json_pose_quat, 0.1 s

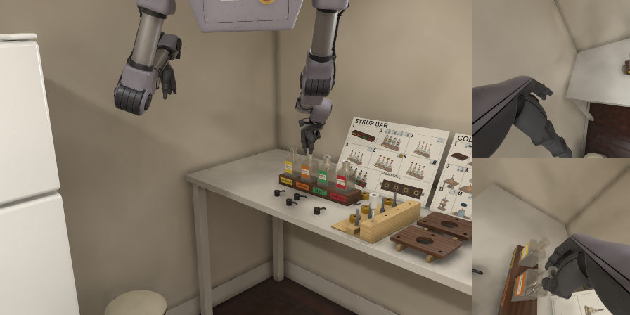R 572 -199 170, 5 -5 -100, 94 34 3, 16, tips 15 30 124, 21 59 125, 5 62 125, -12 43 56, -28 40 51. L 431 331 436, 0 0 -100, -100 0 0, 96, tips 15 12 123, 26 -105 124, 5 -106 125, -16 -106 122, -40 -102 103. Base. Camera -1281 -78 703, 95 9 -29, 8 -100 -4
{"right": {"position": [0.572, -0.199, 0.170], "rotation": [0.036, 0.574, 0.818, -0.006], "gripper": 0.016, "thumb": [0.015, 0.030, 0.124], "index": [0.021, 0.059, 0.125], "middle": [0.005, 0.062, 0.125], "ring": [-0.012, 0.043, 0.056], "little": [-0.028, 0.040, 0.051]}, "left": {"position": [0.431, 0.331, 0.436], "rotation": [0.000, -0.707, 0.707, 0.000], "gripper": 0.096, "thumb": [0.015, 0.012, 0.123], "index": [0.026, -0.105, 0.124], "middle": [0.005, -0.106, 0.125], "ring": [-0.016, -0.106, 0.122], "little": [-0.040, -0.102, 0.103]}, "base": [0.000, 0.000, 0.000]}

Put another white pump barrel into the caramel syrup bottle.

{"right": {"position": [0.570, -0.199, 0.168], "rotation": [0.035, 0.574, 0.818, -0.006], "gripper": 0.038, "thumb": [0.015, 0.017, 0.124], "index": [0.022, 0.073, 0.125], "middle": [0.005, 0.073, 0.125], "ring": [-0.012, 0.041, 0.062], "little": [-0.028, 0.039, 0.055]}, "left": {"position": [0.430, 0.331, 0.436]}}
